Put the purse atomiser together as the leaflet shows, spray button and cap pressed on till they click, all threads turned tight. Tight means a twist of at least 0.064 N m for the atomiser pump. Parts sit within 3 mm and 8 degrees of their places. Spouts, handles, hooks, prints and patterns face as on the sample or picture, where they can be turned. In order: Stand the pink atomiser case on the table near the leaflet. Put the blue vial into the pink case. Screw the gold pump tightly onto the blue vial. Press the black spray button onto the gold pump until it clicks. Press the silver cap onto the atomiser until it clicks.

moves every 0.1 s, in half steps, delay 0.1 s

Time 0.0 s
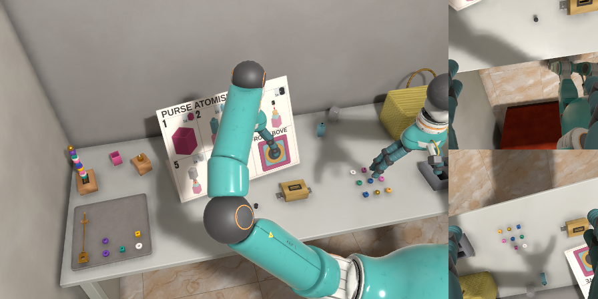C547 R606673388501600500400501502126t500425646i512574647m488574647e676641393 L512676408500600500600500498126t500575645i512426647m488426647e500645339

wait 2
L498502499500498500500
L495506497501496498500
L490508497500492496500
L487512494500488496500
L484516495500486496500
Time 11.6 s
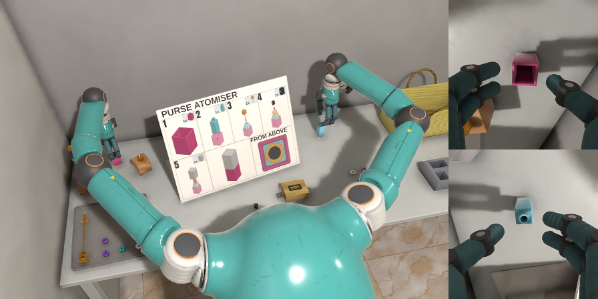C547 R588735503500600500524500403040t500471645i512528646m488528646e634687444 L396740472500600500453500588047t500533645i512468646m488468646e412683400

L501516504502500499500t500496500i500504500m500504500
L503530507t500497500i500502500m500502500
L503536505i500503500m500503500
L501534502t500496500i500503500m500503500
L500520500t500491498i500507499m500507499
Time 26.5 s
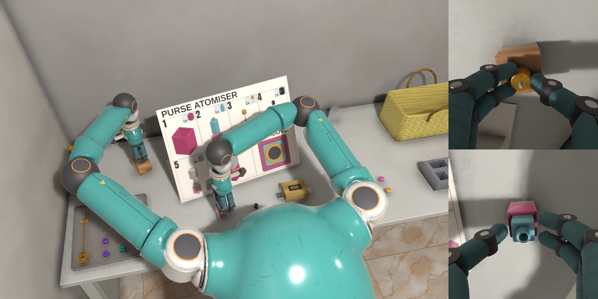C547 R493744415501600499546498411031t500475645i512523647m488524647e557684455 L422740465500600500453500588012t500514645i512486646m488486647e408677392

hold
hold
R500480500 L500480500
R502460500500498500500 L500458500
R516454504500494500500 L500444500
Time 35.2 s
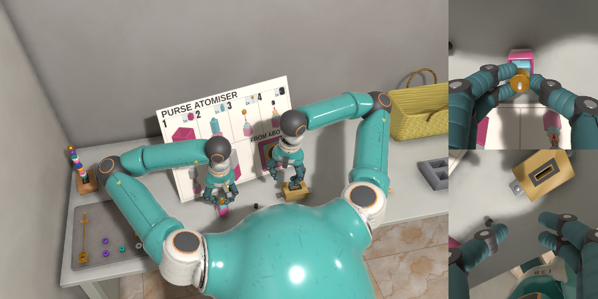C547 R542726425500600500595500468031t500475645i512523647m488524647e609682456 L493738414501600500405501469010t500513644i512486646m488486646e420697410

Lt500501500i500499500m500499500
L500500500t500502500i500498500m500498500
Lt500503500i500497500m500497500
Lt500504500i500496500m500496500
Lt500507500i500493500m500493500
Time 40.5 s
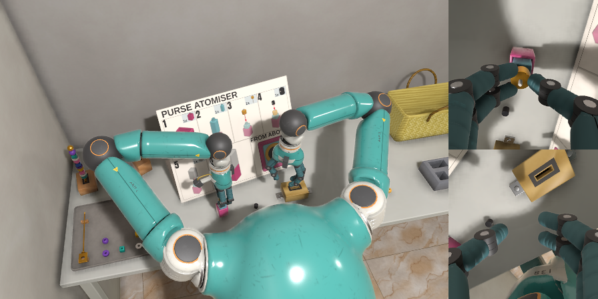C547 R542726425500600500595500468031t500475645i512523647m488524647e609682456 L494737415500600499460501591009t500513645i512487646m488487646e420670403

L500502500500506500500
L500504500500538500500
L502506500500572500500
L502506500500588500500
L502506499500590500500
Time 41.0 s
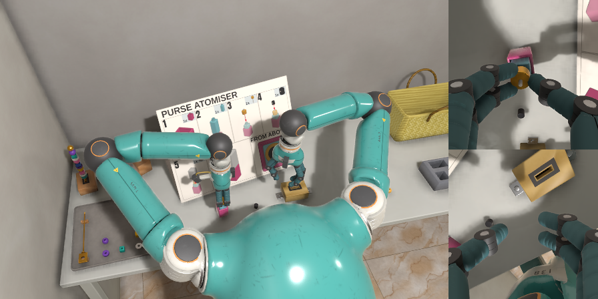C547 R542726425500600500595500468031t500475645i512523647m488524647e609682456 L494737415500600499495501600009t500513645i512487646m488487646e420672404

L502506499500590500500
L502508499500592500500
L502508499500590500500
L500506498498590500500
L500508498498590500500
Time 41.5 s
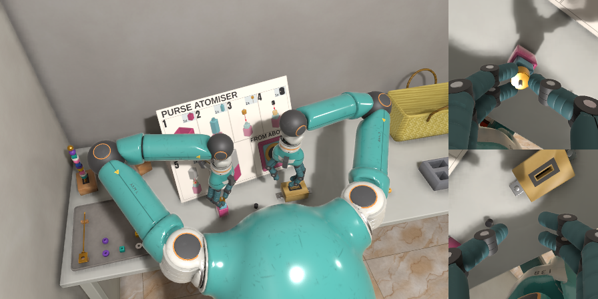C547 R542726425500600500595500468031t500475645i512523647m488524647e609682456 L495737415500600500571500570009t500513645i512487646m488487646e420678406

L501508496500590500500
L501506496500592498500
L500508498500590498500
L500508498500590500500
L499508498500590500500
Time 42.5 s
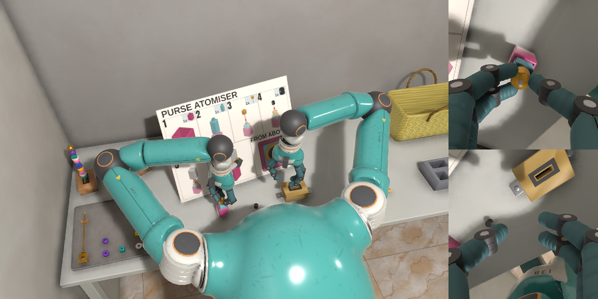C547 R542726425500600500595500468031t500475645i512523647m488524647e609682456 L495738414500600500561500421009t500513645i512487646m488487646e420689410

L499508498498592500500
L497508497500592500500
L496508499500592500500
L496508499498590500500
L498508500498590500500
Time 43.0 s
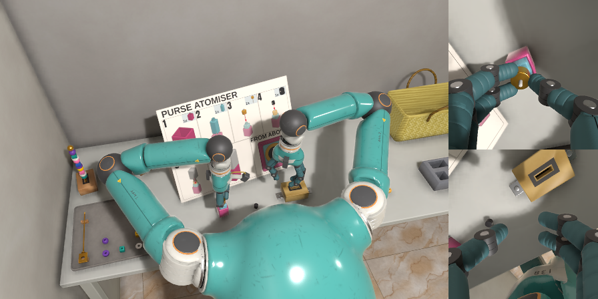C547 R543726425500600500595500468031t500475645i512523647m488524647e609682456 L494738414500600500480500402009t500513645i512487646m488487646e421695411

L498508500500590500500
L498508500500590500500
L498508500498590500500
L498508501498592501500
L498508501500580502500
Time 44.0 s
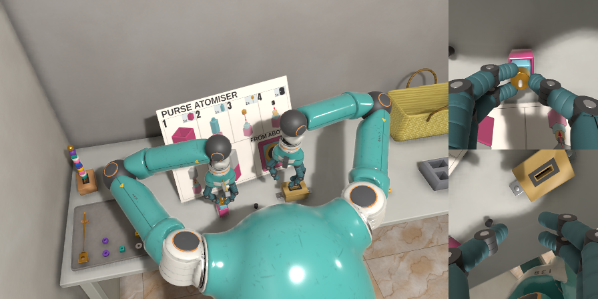C547 R543726425500600500595500468031t500475645i512523647m488524647e609682456 L494738415501600500403501476009t500513645i512487646m488487646e422703412

L498500500t500494498i500505499m500504499e495480495
Lt500501500i500499500m500499500e495480495
Lt500502500i500498500m500498500
Lt500503499i500497499m500497499
Lt500504500i500496500m500496500
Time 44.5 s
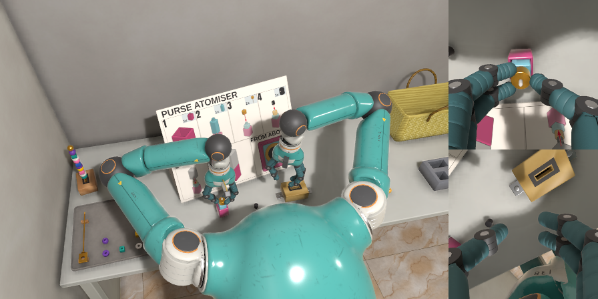C547 R543726425500600500595500468031t500475645i512523647m488524647e609682456 L493737414500600499403500476014t500516645i512485647m488485646e421698411

Lt500508500i500492500m500492500
Li500494500m500494500
Lm500496500
hold
hold
hold
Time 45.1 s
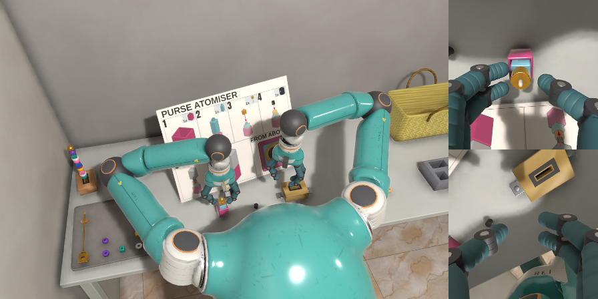C547 R542726425500600500595500468031t500475645i512523647m488524647e609682456 L493737414500600499403500476029t500524645i512477646m488477646e421699411

L501500502500494500500e500488500
L502500500500458502500e495474497
L500498498500418502500
L500500498502400500500
L502502499500398500500
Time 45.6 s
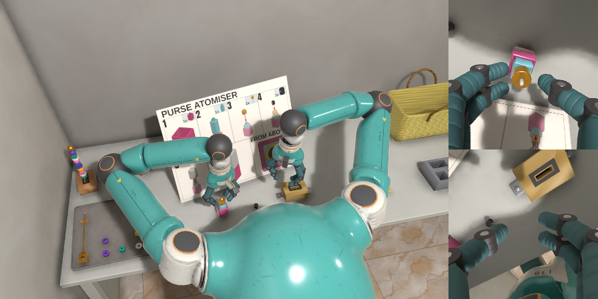C547 R543726425500600500595500468031t500475645i512523647m488524647e609682456 L494737414500600499421499439029t500524645i512477646m488477646e421694410

L502500499500396500500e499476496
L502500499500396500500
L502498499502398500500
L502500500502398500500
L502500500500396500500e499478498
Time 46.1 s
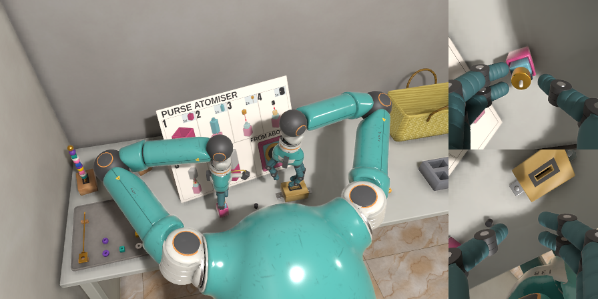C547 R542726425500600500595500468031t500475645i512523647m488524647e609682456 L494737414500600500507500400029t500524645i512477646m488477646e420690410

L502500500500396500500
L501500502500396500500
L501500502500396500500
L501500502500398500500e501476494
L501500502500398500500
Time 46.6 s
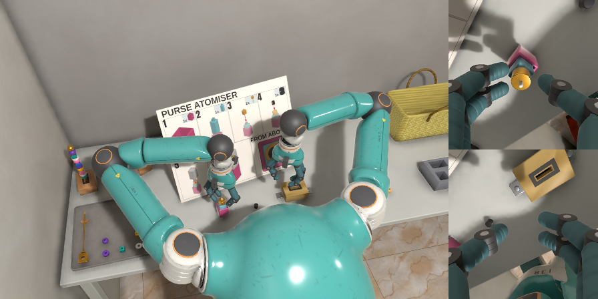C547 R542726425500600500595500468031t500475645i512523647m488524647e609682456 L495738414500600500587500450029t500524645i512477646m488477646e420685409

L501498502500398502500
L501500504500396500500
L499500504500396500500
L498500501500396502500t500497500i500504500m500503500
L498500501501396502500i500502500m500502500
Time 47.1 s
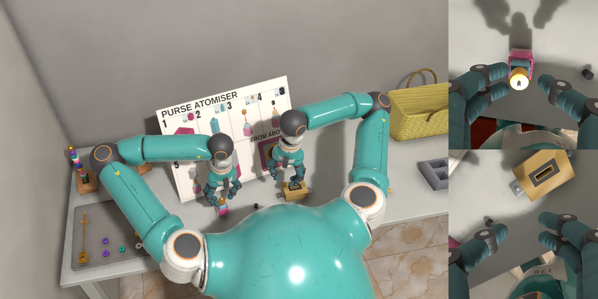C547 R542726425500600500595500468031t500475645i512523647m488524647e609682456 L495737415500600499590500544029t500524645i512477646m488477646e420680407

L500500502502404500500t500488496i500509497m500509497
L500500502500440500500t500498500i500502500m500502500
Lt500489497i500509498m500508498
L500500500500498500500t500504502i500498502m500498502
Lt500497500i500502500m500503500
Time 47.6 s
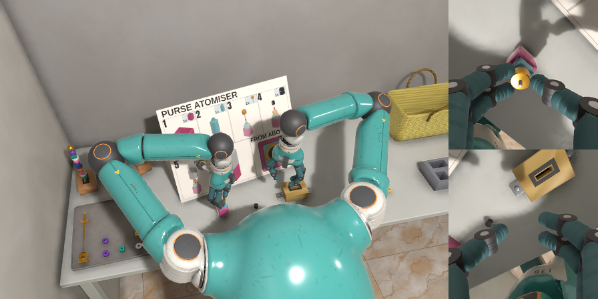C547 R542726425500600500595500468031t500475645i512523647m488524647e609682456 L495738416500600499552501585013t500515643i512485645m488484645e421678407

Lt500488495i500510497m500510497
Lt500475488i500520492m500520492
Lt500476487i500520491m500520491
Lt500476487i500520491m500520491
hold
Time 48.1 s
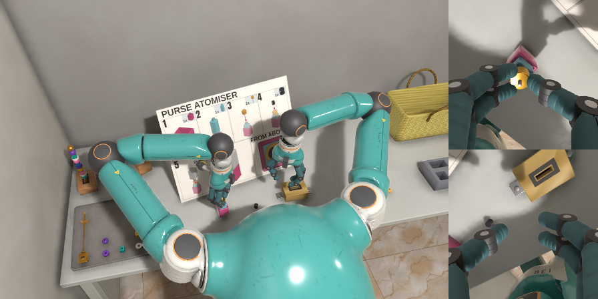C547 R542726425500600500595500468031t500475645i512523647m488524647e609682456 L495738416500600499552501585009t500512643i512486645m488486645e421678407

Lt500477488
hold
L500502500
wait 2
L500502500500506500500
L500504498500536500500
L500506498500570500500
L500506498500586500500
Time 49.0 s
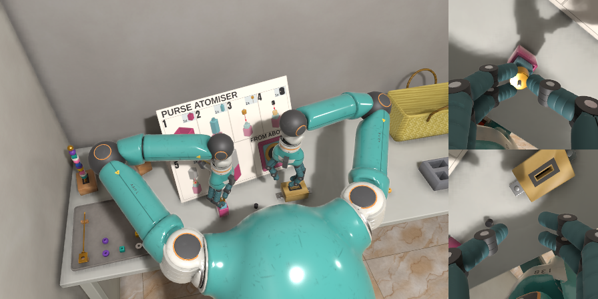C547 R543726425500600500595500468031t500475645i512523647m488524647e609682456 L495738415500600500567500574008t500512643i512486645m488486645e421679407

L500508498500590500500
L500508498498590500500
L499506498498588500500
L499508498500590500500
L499508498500590500500
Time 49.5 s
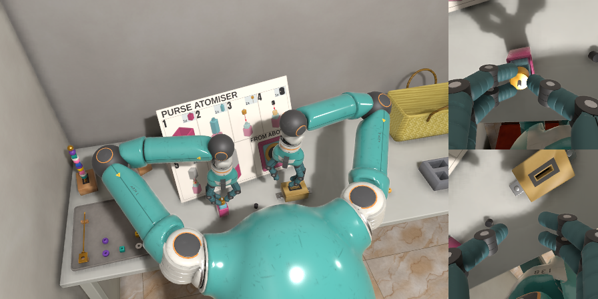C547 R543726425500600500595500468031t500475645i512523647m488524647e609682456 L495738415500600500600500500008t500512643i512486645m488486645e421684409

L499506498498590500500
L498508500498590500500
L498508500499590498500
L498508500499590498500
L498508500500590500500
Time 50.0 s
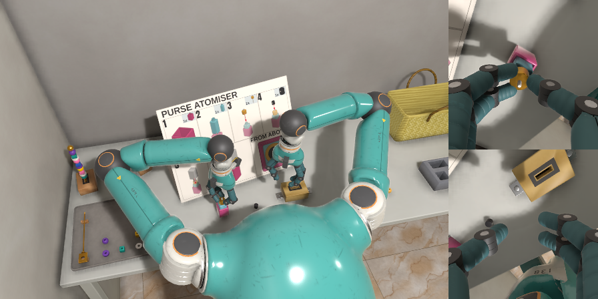C547 R542726425500600500595500468031t500475645i512523647m488524647e609682456 L495738414500600499566499425008t500512643i512487645m488486645e421690410

L498508500500590500500
L498508500498590500500
L496508499498586500500
L498506500500556500500
hold
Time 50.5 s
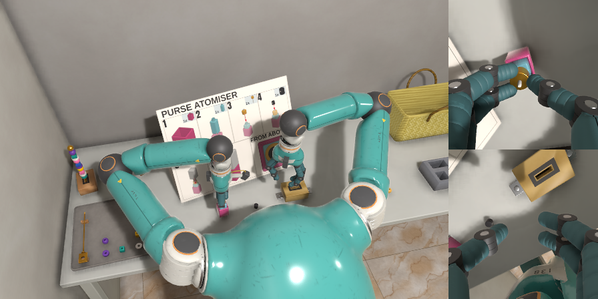C547 R542726425500600500595500468031t500475645i512523647m488524647e609682456 L494738414500600500493500400008t500512643i512487645m488486645e421695411

hold
L500508500t500476487i500521491m500521491
L500516500t500475486i500522490
L500522500498502500500m500521490
L498520500498516500500t500474485
L498516500498530500500i500521491m500521491
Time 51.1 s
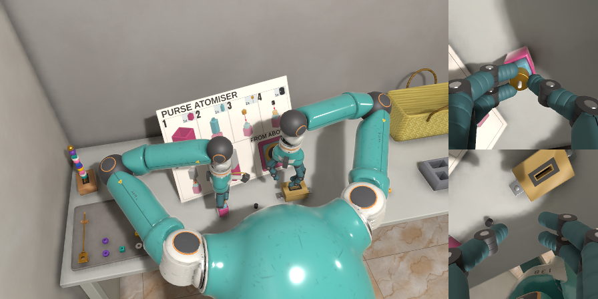C547 R543726425500600500595500468031t500475645i512523647m488524647e609682456 L494738414500600500489500401008t500512643i512487645m488486645e421696411

L498516500498536501500
L498516500498538501500
L498518500498538500500
L498518500498538500500
L498516500498538501500
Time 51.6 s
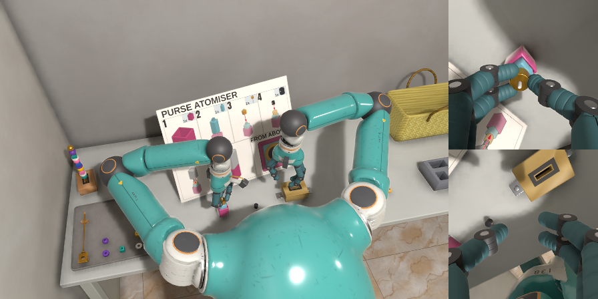C547 R543726425500600500595500468031t500475645i512523647m488524647e609682456 L494739414500600500458501409008t500512643i512487645m488487645e421698411

L500516500498538501500
L500518500498538500500
L498518500498538500500
L498518500498538501500
L500516500498536501500
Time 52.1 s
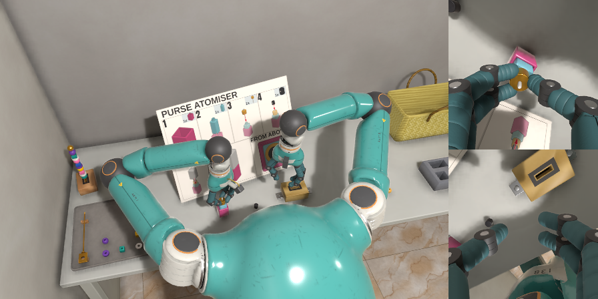C547 R542726425500600500595500468031t500475645i512523647m488524647e609682456 L494739414501600501429501429008t500512643i512487645m488487645e421701411

L500516500498524501500
hold
hold
L500500500e498492500
L500498500t500480490i500516494m500516494e496486499
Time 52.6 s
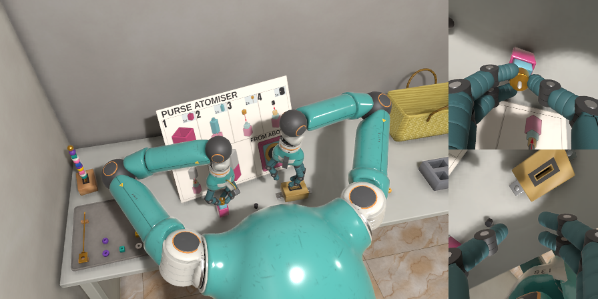C547 R543726425500600500595500468031t500475645i512523647m488524647e609682456 L494739414500600500418500443008t500512643i512487645m488487645e422702412

Lt500493497i500506498m500506498e497484497
Lt500501500i500500499m500500499e495486497
Lt500502500i500498500m500498500
Lt500503500i500497500m500497500
Lt500503500i500497500m500496500
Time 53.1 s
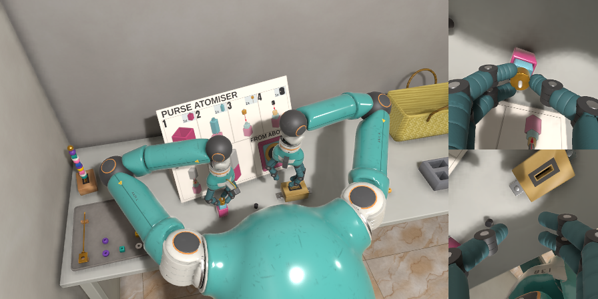C547 R543726425500600500595500468031t500475645i512523647m488524647e609683456 L494738414500600500418500443012t500515644i512485645m488485645e421698411

Lt500507501i500494501m500494501
Lt500507501i500494501
hold
Lm500498501
Lt500501501
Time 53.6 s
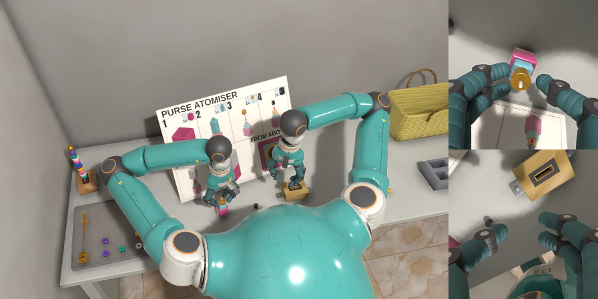C547 R542726425500600500595500468031t500475645i512523647m488524647e609682456 L493738414500600499418500443027t500523645i512478646m488479646e421698411

L500498500e497488497
L501494502500496500500e493476494
L502496500500466500500i500499500
L502500499500434500500
L500502498500420500500
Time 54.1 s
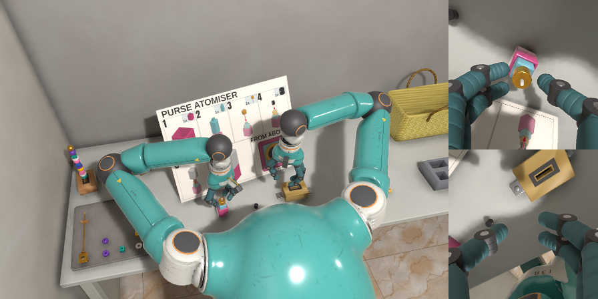C547 R542726425500600500595500468031t500475645i512523647m488524647e609682456 L494738414500600499430500429029t500524646i512478646m488477647e421694410

L502498500500418500500t500497500i500504500m500504500e497484497
L502498500500418500500t500493498i500505499m500505499
L502500500500422500500t500497500i500502500m500503500
L502500500500452500500t500492497i500505498m500506498
L500500498500484500500t500485494i500511496m500512496
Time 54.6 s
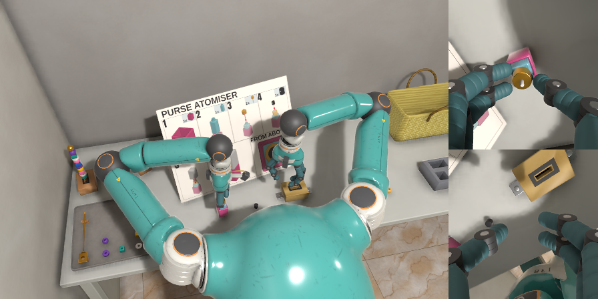C547 R543726425500600500595500468031t500475645i512523647m488524647e609683456 L494738414501600499495499400021t500519645i512481646m488481646e420691410

Lt500502501i500500501m500499501
L500500500i500496502
Lt500495499i500502500m500506499
Lt500481492i500514495m500516494
Lt500472485i500521491m500522490
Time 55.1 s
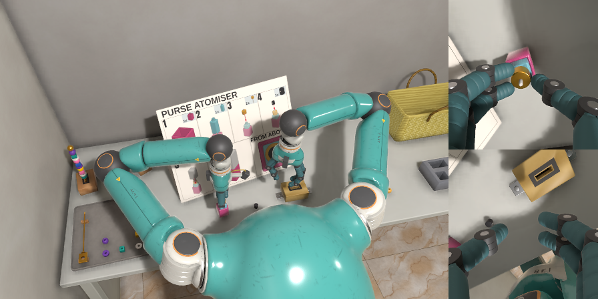C547 R542726425500600500595500468031t500475645i512523647m488524647e609683456 L494737414501600499498499400013t500514644i512484646m488485646e420691410

Lt500481490i500516494m500516493
Lt500480490i500517493m500517492
Lm500516493
Lt500484492i500516493
L500506500t500483491i500517492m500517492
Li500518492m500518491
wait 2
L500512500t500481489i500519491m500519491
L498520500t500480488i500520491m500520490
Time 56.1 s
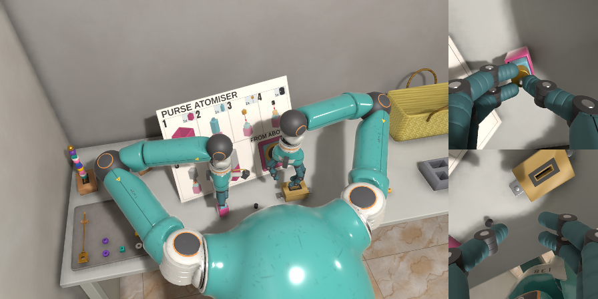C547 R543726425500600500595500468031t500475645i512523647m488524647e609683456 L494737414501600499498499400002t500507641i512487645m488488645e420691410

L498522500500510500500
L499520498500526502500
L499518498498538501500
L498516500498542500500
L498518500498542500500
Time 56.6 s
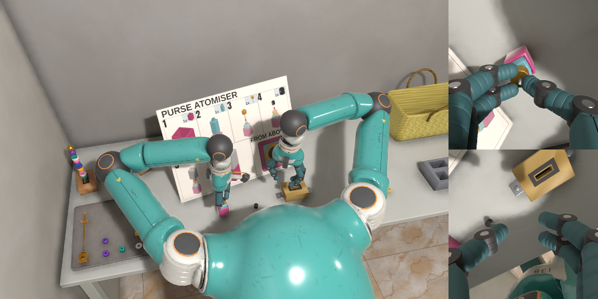C547 R543726425500600500595500468031t500475645i512523647m488524647e609683456 L494737414500600499478499403002t500506640i512487645m488488645e421692410

L498518500500542500500
L499518498500532500500
L499518498498516500500
L499518498498506500500
hold
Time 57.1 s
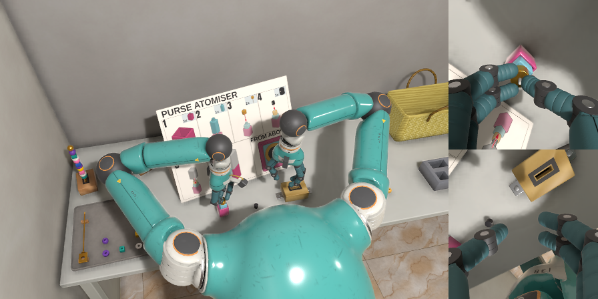C547 R543726425500600500595500468031t500475645i512523647m488524647e609683456 L494737414500600499453500412002t500506640i512487645m488488645e421694410

hold
L500498500
Lt500482490i500519491m500519491
L500500500t500489494i500512494m500512494
Lt500504501i500500499m500499499
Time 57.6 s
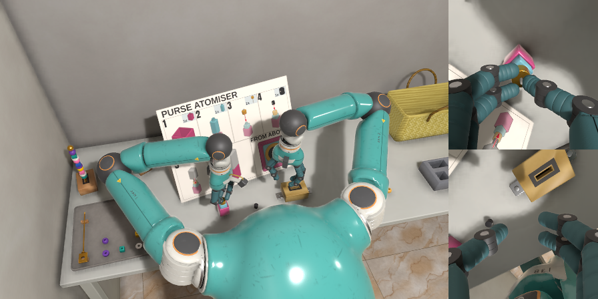C547 R542726425500600500595500468031t500475645i512523647m488524647e609683456 L494737414500600499453499412002t500507641i512488645m488489645e421694411

Lt500515504i500491502m500489502
Lt500518504i500489502m500487502
Lt500518504i500490502
Lt500515504i500495501m500495501
Lt500513503m500499500
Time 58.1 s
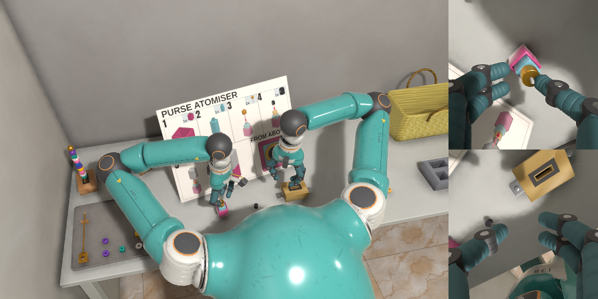C547 R543726425500600500595500468031t500475645i512523647m488524647e609683456 L494736414500600499453499412026t500521644i512478647m488477647e421693410

Lt500510503
L500506500t500501501
L502504500502492500500t500494500i500504500m500504500
L502502500502458500500t500492499
L502500500500426500500t500492499
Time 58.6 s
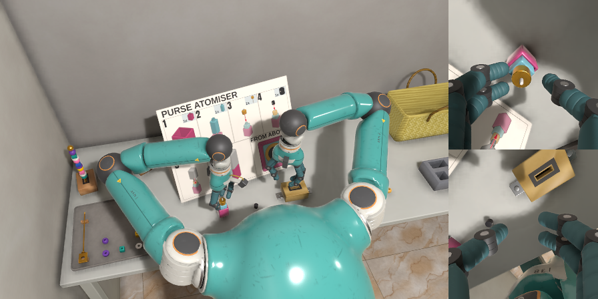C547 R542726425500600500595500468031t500475645i512523647m488524647e609683456 L494737414500600500459500409032t500527647i512478647m488479647e421694411

L502500500500444500500t500494498i500503499m500503499
Lt500489497i500508498m500507498
Lt500498500i500501500m500501500
Lt500498501i500503501m500502501
Lt500498501i500503501m500503501
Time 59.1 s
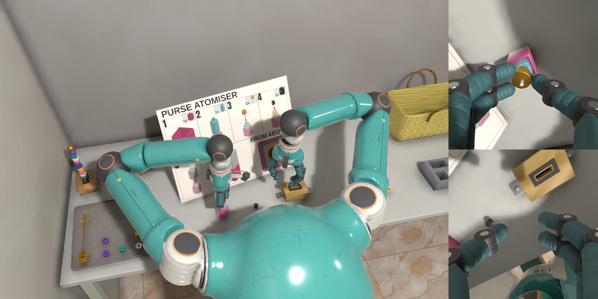C547 R542726425500600500595500468031t500475645i512523647m488524647e609683456 L494737414500600500489500401016t500518645i512484646m488484646e421693410

Lt500496500i500505500m500504500
Lt500495500i500506500m500505500
Lt500495498i500504498m500504498
Lt500485493i500512495m500512495
Lt500475486i500520490m500519491
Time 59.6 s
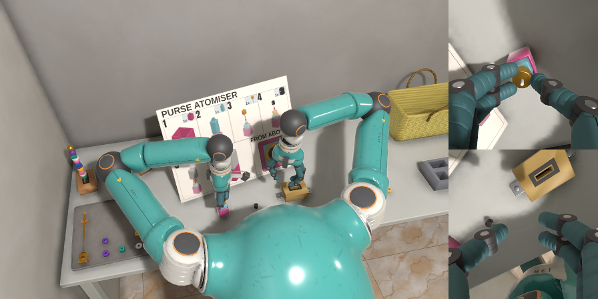C547 R542726425500600500595500468031t500475645i512523647m488524647e609683456 L494737414500600500489500401012t500516646i512487647m488487647e421693410

Lt500472484i500522489m500521490
Li500523489m500521490
Lt500475487
Lt500480489i500520490
hold
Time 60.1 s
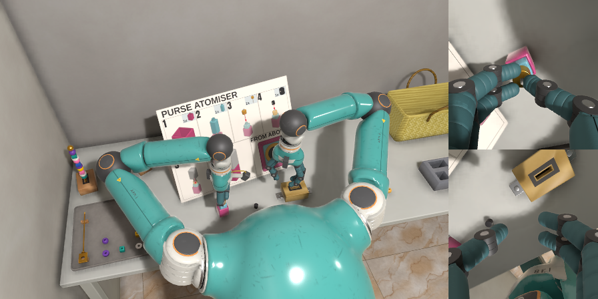C547 R543726425500600500595500468031t500475645i512523647m488524647e609683456 L494737414500600500489500401002t500508642i512489646m488489646e421692410

L500506500
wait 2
L498514500t500478487i500522488m500522489
L499528498
L499532498500510500500i500523488
L499528498498526500500
L499526498498538501500
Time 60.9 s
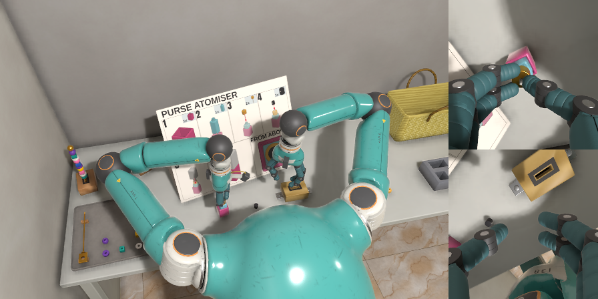C547 R543726424500600500595500468031t500475645i512523647m488524647e609683456 L494737414501600501484501401002t500508641i512489646m488488646e421693410

L499524498498542501500
L499524498498536500500
L500500502500494500500
hold
hold
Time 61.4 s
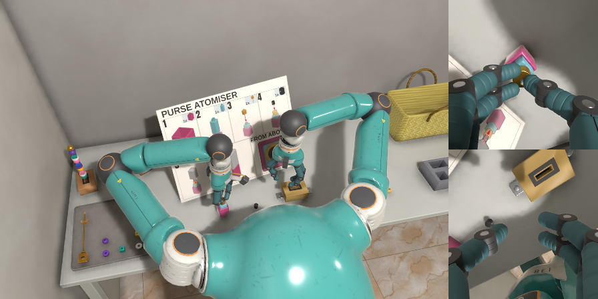C547 R542726425500600500595500468031t500475645i512523647m488524647e609683456 L494737415500600500468500405002t500508642i512490646m488489646e421694411

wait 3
R500502500 Li500522489
L500500498t500486493i500515493m500514493
Lt500502500i500500498m500500498
Lt500514503i500489500m500490500
L500504500t500516504i500487501m500488501
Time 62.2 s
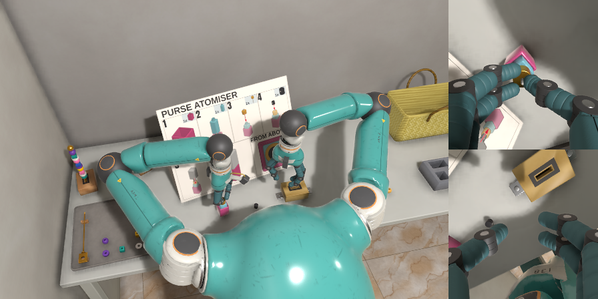C547 R542726425500600500595500468031t500475645i512523647m488524647e609683456 L494737415500600500468500405002t500509642i512489646m488489646e421694411

L500506502t500517504i500488502m500488502
L498514501t500516504i500495501m500495501
L498518501t500515504
L496518499t500515504
Lt500516505
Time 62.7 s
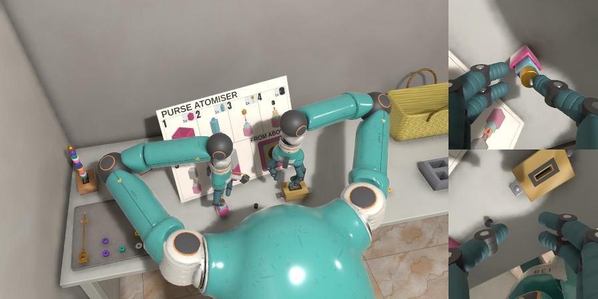C547 R543726425500600500595500468031t500475645i512523647m488524647e609683456 L494736415500600501469501405024t500518642i512477647m488477646e421694411

Lt500517505
Lt500517506
Lt500517506
L499520498t500517506
Lt500517505
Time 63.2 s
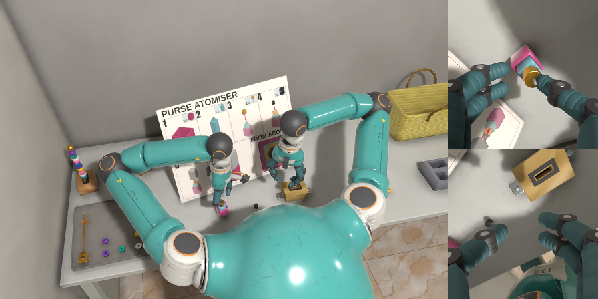C547 R543726425500600500595500468031t500475645i512523647m488524647e609683456 L494736415500600500469500405027t500522644i512477647m488477646e421694411

hold
Lt500516505
hold
hold
Lt500513504
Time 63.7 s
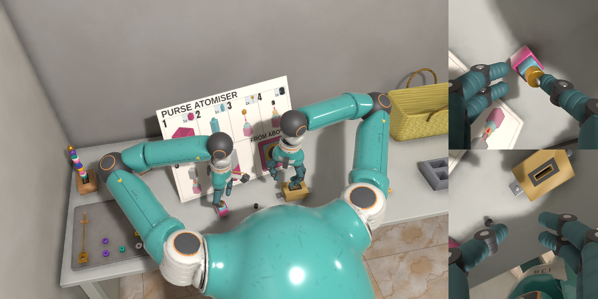C547 R543726425500600500595500468031t500475645i512523647m488524647e609683456 L494736415500600500469500405031t500525645i512477647m488477646e421694411

Lt500511504
Lt500509503
L496522499502500499500t500508503
L498522501t500506503
L498520501t500505503
